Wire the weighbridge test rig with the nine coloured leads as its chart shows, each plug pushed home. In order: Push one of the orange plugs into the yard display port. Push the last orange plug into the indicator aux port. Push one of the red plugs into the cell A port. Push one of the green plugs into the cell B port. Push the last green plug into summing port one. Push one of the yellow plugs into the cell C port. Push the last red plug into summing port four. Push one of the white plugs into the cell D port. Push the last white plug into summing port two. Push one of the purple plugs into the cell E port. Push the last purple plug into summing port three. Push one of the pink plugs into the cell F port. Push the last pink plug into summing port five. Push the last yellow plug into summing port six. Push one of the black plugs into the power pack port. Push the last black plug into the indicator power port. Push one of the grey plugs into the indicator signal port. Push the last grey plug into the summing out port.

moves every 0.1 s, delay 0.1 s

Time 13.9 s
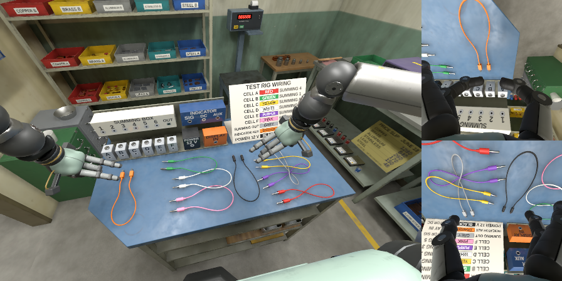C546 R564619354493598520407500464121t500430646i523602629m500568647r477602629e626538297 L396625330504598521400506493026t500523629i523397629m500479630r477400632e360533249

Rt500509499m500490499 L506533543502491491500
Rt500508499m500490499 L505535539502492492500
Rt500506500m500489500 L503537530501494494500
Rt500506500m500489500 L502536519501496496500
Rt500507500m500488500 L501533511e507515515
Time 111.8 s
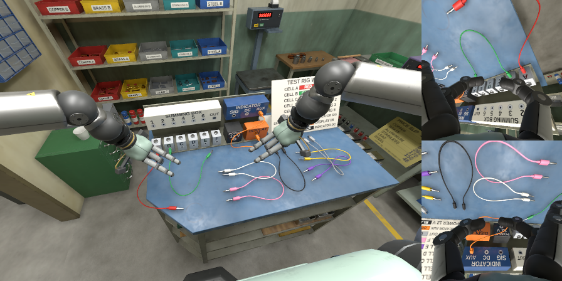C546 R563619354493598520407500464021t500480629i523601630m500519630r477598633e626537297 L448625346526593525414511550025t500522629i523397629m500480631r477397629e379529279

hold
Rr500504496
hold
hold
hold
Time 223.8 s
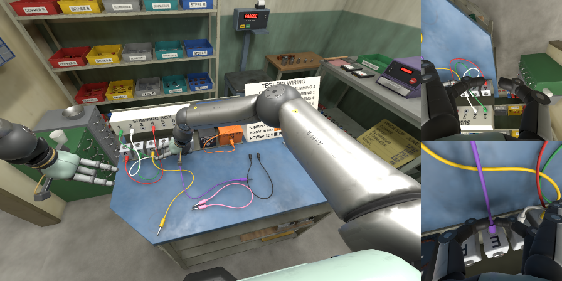C546 R462658379475592530404480482006t500488629i523600631m500512631r477603629e540555331 L396620322500598521400500498021t500520629i523399631m500481631r477398629e359537245

Ri500504496
R502498499t500495501m500503500 Lt500502500m500498500
R502496497t500490502m500506500
R502490494t500489501m500506500 L509500500500502500500
R503481490t500495499 L524502502499507500500
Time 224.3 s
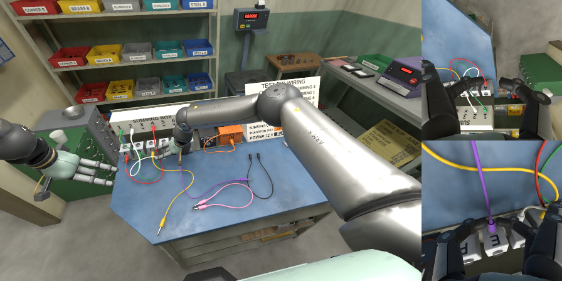C546 R462657379475592530404479482015t500482631i523601631m500515631r477603629e541555331 L397620322500598521400500498024t500521629i523399631m500480631r477398629e359537245

R506470486t500499498e509477501 L538504505498512500500
R508462481 L549506508498515499500e515491536
R513459480500500499500t500501499 L554507508498516499500e519492541
R520461480500499498500 L557507508498517499500e522494543
R531468482499498498500 L558508509498518498500e526497543
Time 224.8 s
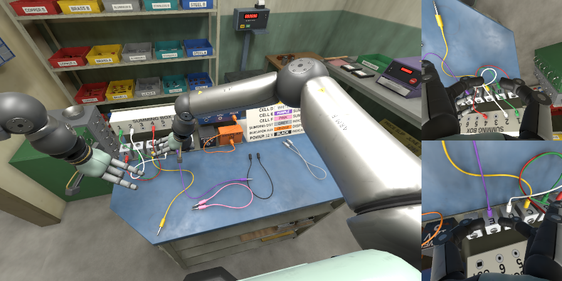C546 R466639370475592530404480482021t500479629i523601631m500518631r477602630e548542331 L420623326505598516403501523025t500522629i523399631m500480631r477398629e365534260

R541477485499497497500 L558507509498518497500
R551484489499497497500 L559507509498518497500
R556489491498497496500 L559508509499518497500
R559491492498497496500 L559508510500518497500e536503537
R558492492499497496500 L558508509500518497500e537504534
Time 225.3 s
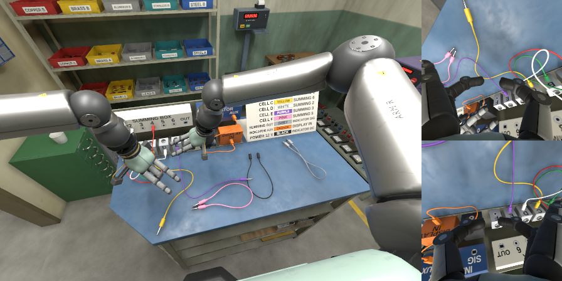C546 R490628364479594527404485477021t500480629i523601631m500518631r477602629e569532329 L451628331514599509417507555025t500522629i523399631m500480631r477398629e381534283

R558491492499497496500 L558508508500518497500e539506532
R557492492498497495500 L557508509501517496500e539507528
R557491492498497495500 L558508509501517496500
R557491492499497495500 L557508509501518496500
R556491493499497496500 L557508509501518495500
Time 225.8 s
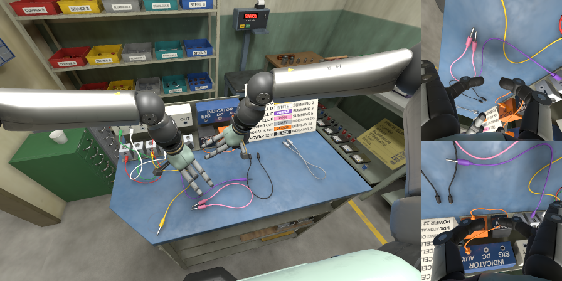C546 R522624359485596524404492472021t500480629i523601631m500518631r477602629e595528320 L483633337522597503440511579025t500522629i523399631m500480631r477398629e403537300

R557492492498497496500e540499472 L558508509502518495500
R556492492498497496500 L557508509502517495500
R552491492499497496500 L556508509503517495500e549508511
R549492492499498496500 L554510508503517495500e551508508
R542493493499498496500 L550512508503515495500
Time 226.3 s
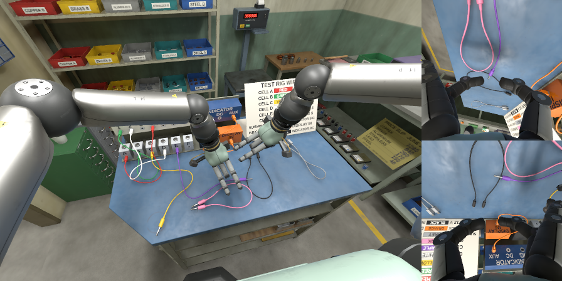C546 R552620355490597521406497466021t500480629i523601631m500518631r477602629e617529304 L515638342530595497471512595025t500522629i523399631m500480631r477398629e428542309

R530495495499498497500 L542517506502512495500
R513497498499499498500 L528524504502508497500
R501498499 L515527502502504498500
L506527500
L502521499
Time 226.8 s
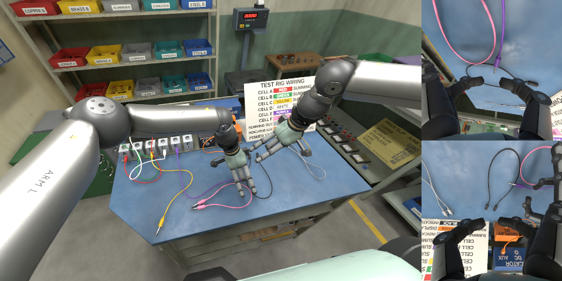C546 R563619354492598519407500464021t500480629i523601631m500518631r477602629e624532296 L532650345535594494488511599025t500522629i523399631m500480631r477398629e448551310

L501509499
hold
L499499498500500500500
hold
hold
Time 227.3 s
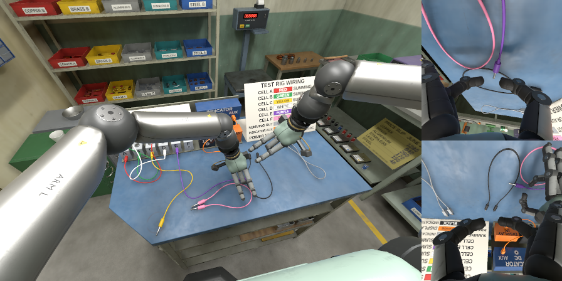C546 R563619354492598519407500464021t500480629i523601631m500518631r477602629e624532296 L533654345535593494488511599025t500522629i523399631m500480631r477398629e450555310

L499499499
hold
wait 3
R498499498
hold
R498499499
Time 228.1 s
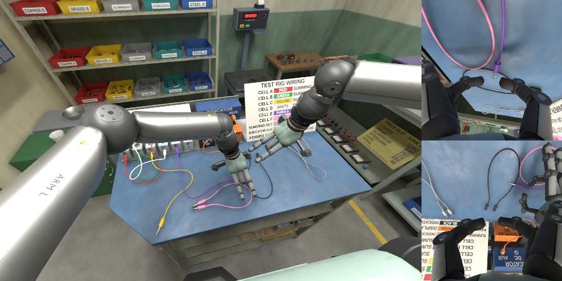C546 R563619354492598519407500464021t500480629i523601631m500518631r477602629e624532296 L533654345535593494488511599025t500522629i523399631m500480631r477398629e450555310

hold
hold
L500510501500502500500
L500521503500505500500
L500523502500505500500
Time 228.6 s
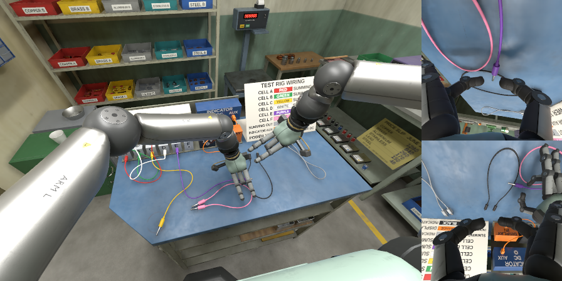C546 R562619354493598519407500464021t500480629i523601631m500518631r477602629e624532297 L533658346535594493490511599025t500522629i523399631m500480631r477398629e451556310

L500519502500503500500
L499515500
L499512499
L499506498
L499504497500500500500
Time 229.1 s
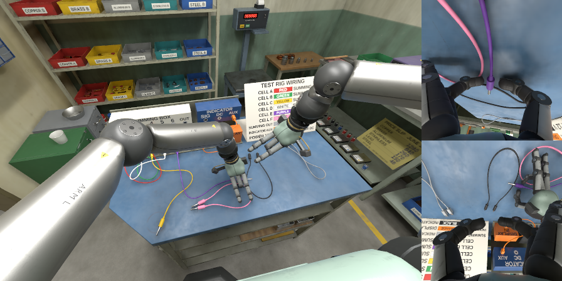C546 R562619354493598519407500464021t500480629i523601631m500518631r477602629e624532297 L533666348535593492494511599023t500520627i523399631m500479631r477398629e456562309

hold
L498504497t500502503
Lt500500503i500498498m500502500
Lt500497502m500505500
Lt500497502
Lm500505500
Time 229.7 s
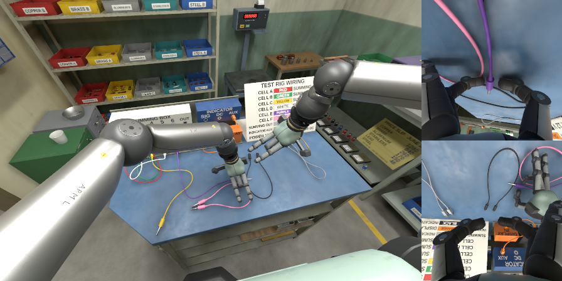C546 R562619354492598519407500464021t500480629i523601631m500518631r477602629e624532297 L533666348535593493495510599020t500519627i523400631m500482630r477398629e456562309

Lt500498502m500505500
hold
Lt500498502m500504501
Lt500498502m500504501
Lt500498502m500504501
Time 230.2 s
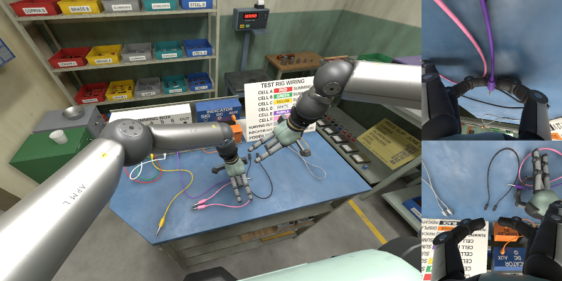C546 R562619354493598519407500464021t500480629i523601631m500518631r477602629e624532297 L533666348535593492495510599012t500515627i523400632m500486630r477398629e456562309

L499504497t500502501m500501500
Lt500496498i500499499m500511494r500502502
Lt500489494i500502502m500520487r500504504
L499502497t500485491i500505504m500525482r500506505
L499495497t500486492i500506505m500524483r500506505
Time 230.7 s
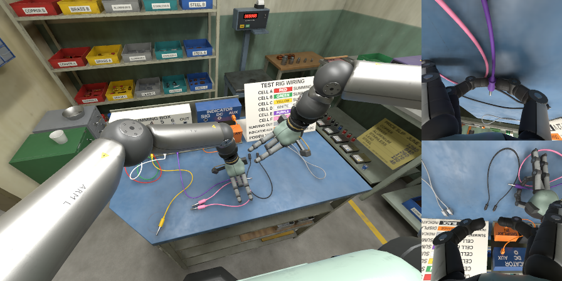C546 R562619354492598519407500464021t500480629i523601631m500518631r477602629e624532297 L533666348535593492495510599008t500514627i523402633m500488629r477400631e456563309

L499485497t500485492i500507505r500506505
L499470499t500486492i500506504m500523485r500507505
L498459499t500489494i500506504m500518489r500507505
L494452500500498500500t500493497i500507504m500513493r500507504
L488453501499495502500t500493496i500506504r500507504
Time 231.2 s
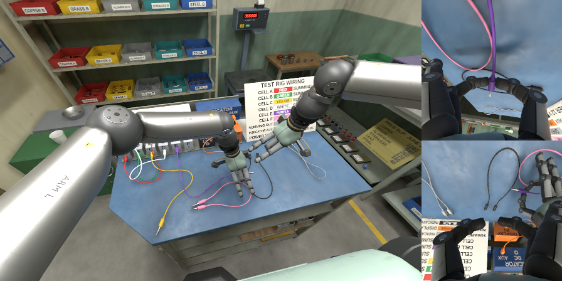C546 R562619354492598519407500464021t500480629i523601631m500518631r477602629e624532296 L533652347535593492494511599007t500514628i523411640m500489630r477410639e452555309

L473461505498489504500r500507504e479471501
L459473508498483506500t500491495i500503501m500515491r500507504
L448483510498478507500t500489493i500500499m500518488r500506503
L442488512498474507500t500488492i500499499m500520486
L441490512499473507500t500486491i500503501m500522484r500503501
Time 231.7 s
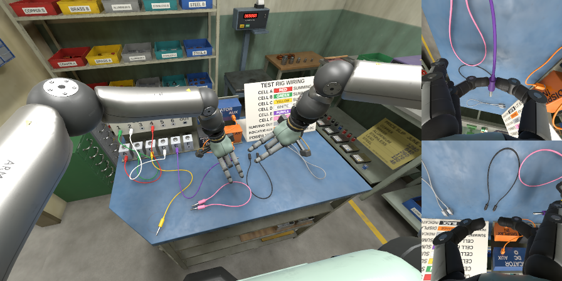C546 R562619354492598519407500464021t500480629i523601631m500518631r477602629e624532297 L513636352527596499464511592007t500514628i523417643m500489630r477419644e438542310

L440490513500472507500t500485490i500505502m500524482r500503501
L440491512501472506500
L441491512501473506500t500484490i500504502m500525482e471492492
L440491513502473505500i500502501e473491491
L439490513503472504500
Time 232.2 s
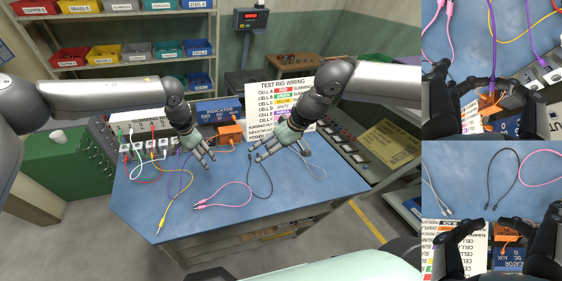C546 R563619354492598519407500464021t500480629i523601631m500518631r477602629e624532296 L480632360513598511421504561007t500514628i523422645m500489630r477423645e418538306

L439491512504472503500
L440491513505472503500
L440491513505472502500
L440491513506473502500e477497487
L443493513506474501500
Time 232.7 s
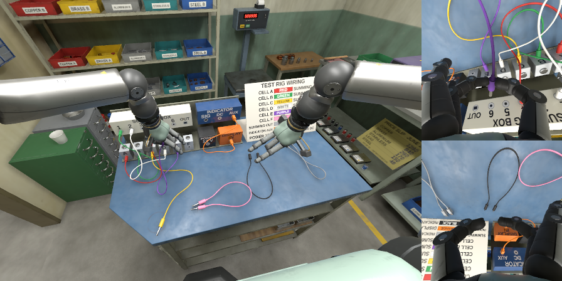C546 R563619354492598519407500464021t500480629i523601631m500518631r477602629e625532296 L447627368500597523401497512007t500514628i523422645m500489630r477423645e401536299

L451497514506478500500
L463504516505484500500t500485491m500524483
L476510517503490500500t500487492i500501500m500522485
L487513515502495500500t500489494m500518489r500501501
L494512513t500493496i500502501m500513492
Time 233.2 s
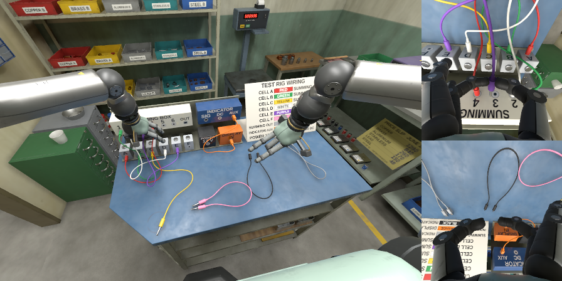C546 R563619354493598519407500464021t500480629i523601631m500518631r477602629e625532296 L427629377491595530402497481007t500514628i523423645m500489631r477423645e394538295

L498507507i500500501r500501500
L499501501
Lt500492496i500499500m500514492r500499499
hold
hold
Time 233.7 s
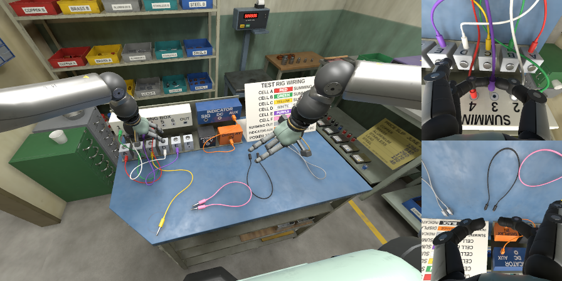C546 R563619354493598519407500464021t500480629i523601631m500518631r477602629e625532296 L426631380491595530402497480007t500514629i523423646m500489631r477424645e396541297

hold
hold
hold
L500500499
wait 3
L495500502498499500500
L491500505496498500500
L492500506496499500500
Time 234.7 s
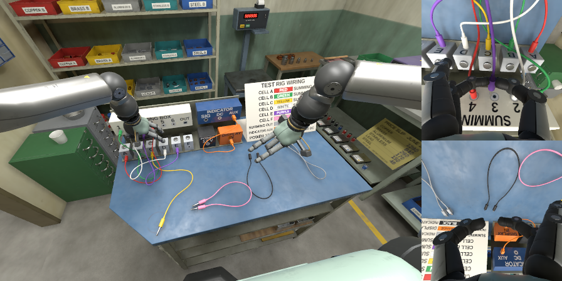C546 R563619354493598519407500464021t500480629i523601631m500518631r477602629e625532296 L425632380491595529402497480007t500514629i523423646m500489631r477423645e397541297

L494500506
L496499506
L497499506
L498499507
L498499508
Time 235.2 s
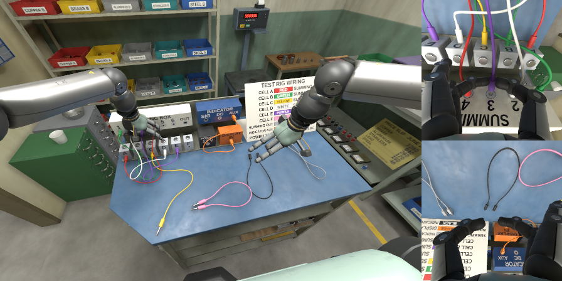C546 R563619354493598519407500464021t500480629i523601631m500518631r477602629e625532296 L422632384491596526402496479007t500514629i523423646m500489631r477423645e401542300

Lt500490494m500516490
Lt500488493m500519488
L499500500t500487492m500521486
Lt500485491m500523484
Lt500484489m500525481
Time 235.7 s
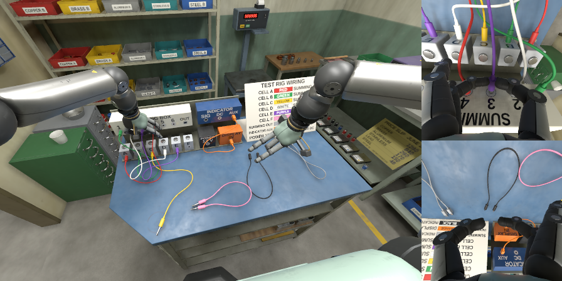C546 R563619354492598519407500464021t500480629i523601631m500518631r477602629e624532297 L422632386490596526402496479007t500514629i523423646m500489631r477423645e403542301

Lt500483489m500526480
Lt500487492m500521486
Lt500495498m500508496
Lt500501500m500500501
Lm500499500
Lt500501500
Lt500501500m500499500
Lt500503500i500498499m500497500r500498499
Lt500505500m500495500
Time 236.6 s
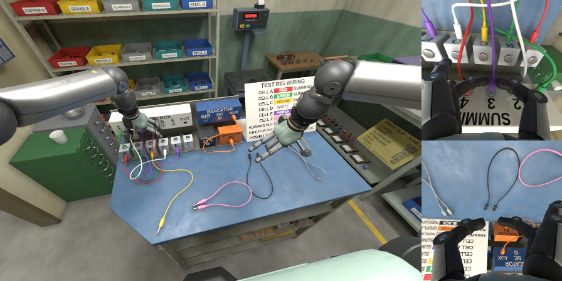C546 R563619354493598519407500464021t500480629i523601631m500518631r477602629e624532296 L422632387490596526402496479010t500516629i523423646m500487631r477423645e403542301

Lt500505500
Lt500503500m500498500
L500499497t500499500m500498500
L502498490504500499500
L504497484508501498500e472497484
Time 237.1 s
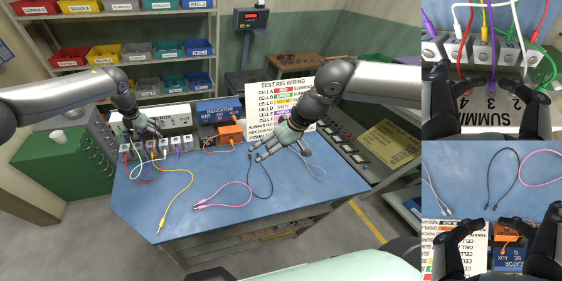C546 R563619354493598519407500464021t500480629i523601631m500518631r477602629e625532296 L422632386490596526402496479018t500520629i523421645m500484631r477421644e403542301

L501497486507501498500i500498499r500498499e478498487
Li500488493r500488494e493500496
L500499499i500484490m500501500r500484491
Li500482488
Lr500488492
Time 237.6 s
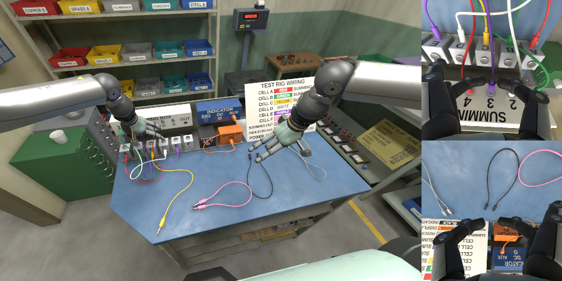C546 R563619354493598519407500464021t500480629i523601631m500518631r477602629e625532297 L423631383493594534402500480018t500518629i523412640m500483631r477412640e394541296

Li500492494r500491493
Li500495496r500493494
R499498498
L498499498r500498498
hold
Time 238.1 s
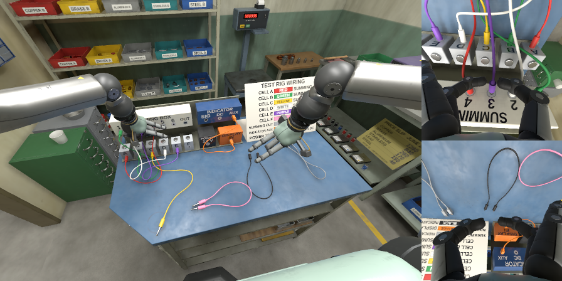C546 R563619354493598519407500464021t500480629i523601631m500518631r477602629e625532296 L423631382493594534402500480017t500518629i523398629m500484631r477401633e394541296

Lr500498498
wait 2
Lt500497500m500503500r500495495
Lt500495500m500505500r500494495
hold
Lt500498499m500503498
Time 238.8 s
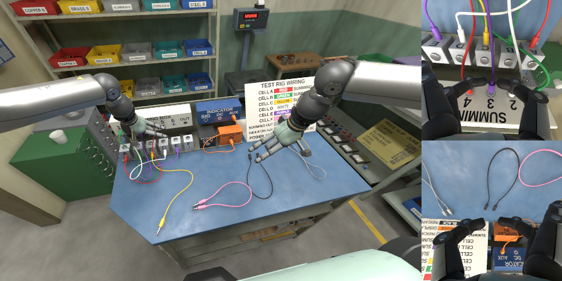C546 R563619354493598519407500464021t500480629i523601631m500518631r477602629e625532296 L423631382493594534402500480013t500516629i523397629m500486631r477402633e394541295

Lt500494496i500503502m500511494r500501500
Lt500499500i500500499m500501500r500499499
Lt500498499i500501500m500504499r500500499
Lt500501502i500498498m500495503r500498498
L499499500
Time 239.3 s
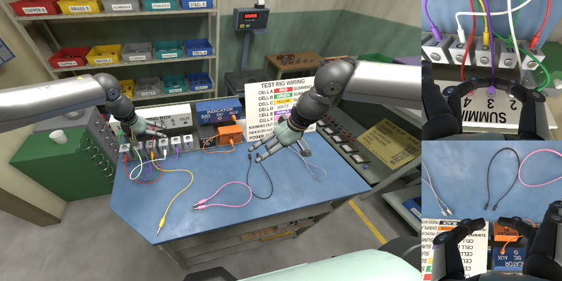C546 R563619354493598519407500464021t500480629i523601631m500518631r477602629e625532296 L423631382493594534402500480002t500512628i523399630m500492629r477399630e394541295

L499500503500499500500i500499500
L498500507i500499500
L498500508
L497499511
L497499513
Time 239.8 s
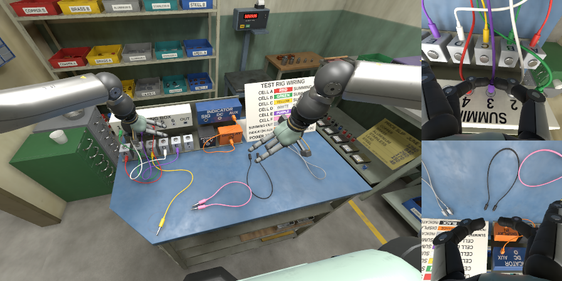C546 R563619354493598519407500464021t500480629i523601631m500518631r477602629e624532297 L422632384492594533402499479006t500512628i523397629m500489630r477398629e396542297

L497499514
L497500512t500501502
L498498509
Lt500502504
L499498506t500503504
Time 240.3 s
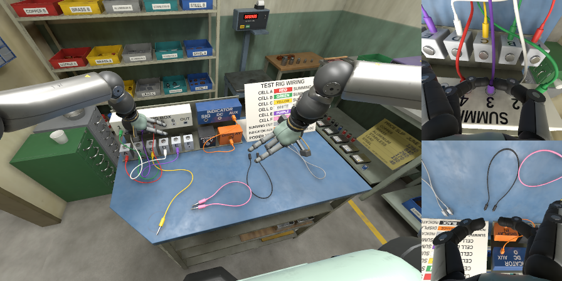C546 R563619354493598519407500464021t500480629i523601631m500518631r477602629e624532298 L421632388492594533402499479005t500511627i523397629m500489630r477398629e398543300

L500498502
L500498500t500503504
hold
hold
Lt500502503
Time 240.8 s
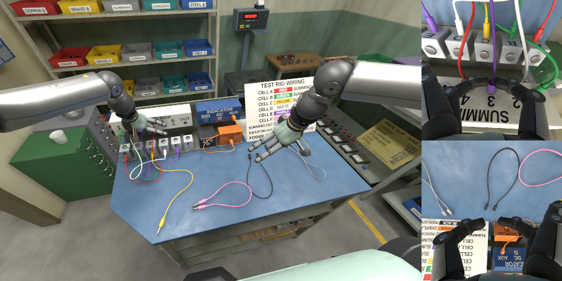C546 R563619354493598519407500464021t500480629i523601631m500518631r477602629e624532297 L422632387492594533402500479006t500513629i523397629m500489630r477398629e397542298

hold
L499500501
Lt500503502m500499500
R489503494499493500500t500498500m500502499 L499498499t500507502m500495500
R474507488497484499500 L499495497t500511502m500493500
R461511482496476499500m500502500e479492522 L500488491t500511502
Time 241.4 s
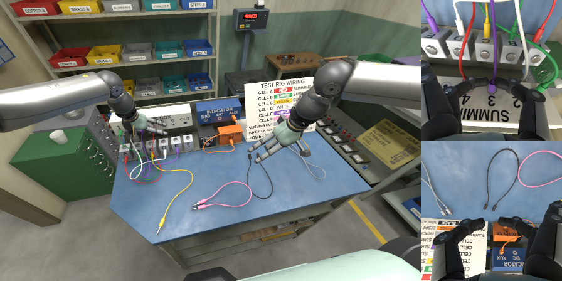C546 R561619353492598518408500461021t500480629i523601631m500518631r477602629e624532297 L422631387492594534402500479009t500514630i523397629m500488630r477398629e397542298

R452513478495470500500e474492526 L501481484t500505499
R448515474495466502500e469495528 L500475474500501499500t500500498
R446516473496465503500e468497528 L498473464499501500500t500497498
R445516473497464505500 L491479455498502500500
R445516475497464506500 L483488451497504500500e469490470
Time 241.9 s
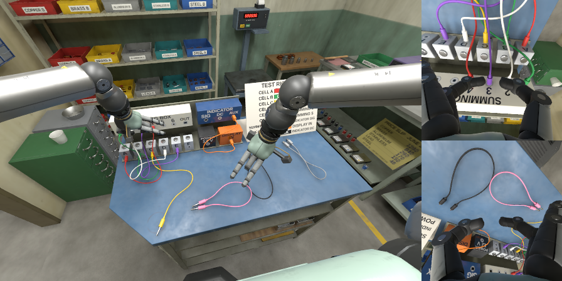C546 R536627341485599503444494418025t500478629i523601631m500520631r477602629e609528311 L422621376493594533402500480022t500522629i523397629m500482630r477398629e389536291

R444517475497464507500 L475495448496505500500
R445517475498465508500 L471499447495505499500
R447518475499467510500e461512521 L470502447495506499500
R452520477500470510500 L470502447496506500500
R463524482500477508500 L472501448496505500500
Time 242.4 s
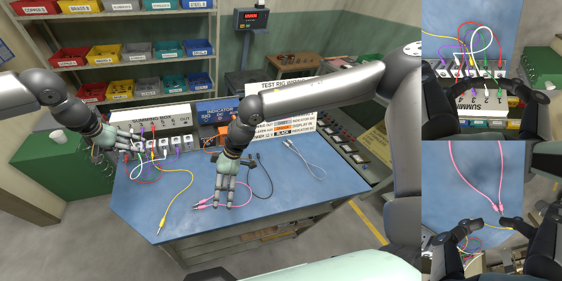C546 R506637328475596486508487401025t500478629i523601631m500520631r477602629e588533324 L410618349496596528401500489021t500520629i523397629m500482630r477398629e371534270

R474528488500485506500 L474501450495505499500
R486530493500492504500 L477501456496505499500
R494528497 L481500463497504500500e488505466
R498519498 L488500476
R500507499501500501500 L496499491499501500500
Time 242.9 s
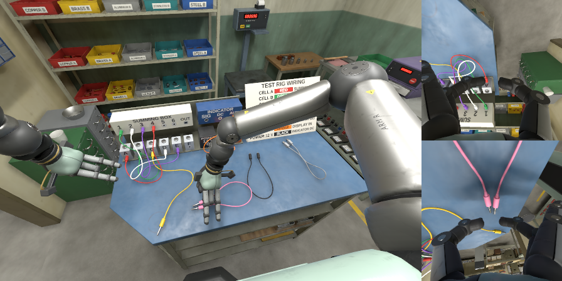C546 R492652322472594478535489407025t500478629i523601631m500520631r477602629e576544331 L396619324500598522400500498021t500520629i523397629m500482630r477398629e359539246

hold
R502499500
hold
hold
hold
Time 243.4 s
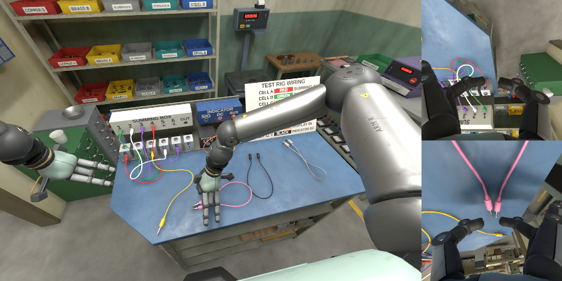C546 R492654322471594479535490407025t500478629i523601631m500520631r477602629e575545331 L395619322500598521400500499021t500520629i523397629m500482630r477398629e358539244

hold
L502499499
R503500500 L503499500
L503499500
hold
hold
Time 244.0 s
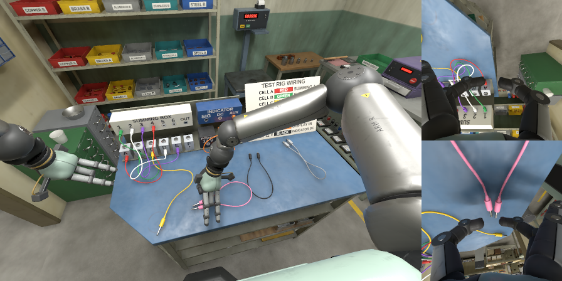C546 R492654322471594479535490407025t500478629i523601631m500520631r477602629e576545331 L395619322500598521400500499021t500520629i523397629m500482630r477398629e358539244

hold
R509509505500497500500
R517518511500493500500
R514521509e498508501
R505519503500498500500
R496512497
